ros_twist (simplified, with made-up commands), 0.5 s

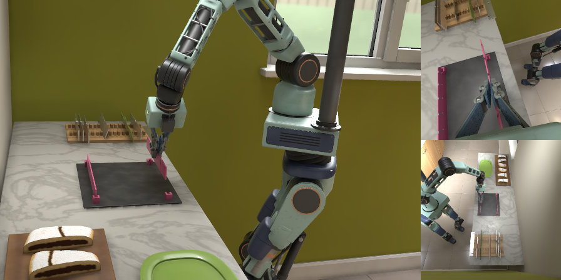R 378 330 89, 25 -42 -87, -87 -50 -1, 2. Camera -32 1671 567, 18 -94 -30, -97 -21 8

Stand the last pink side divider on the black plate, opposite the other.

twist: {linear: {x: -0.026, y: 0.025, z: -0.038}, angular: {x: 0.00, y: 0.00, z: 0.00}}
gripper: {position: 0.000}
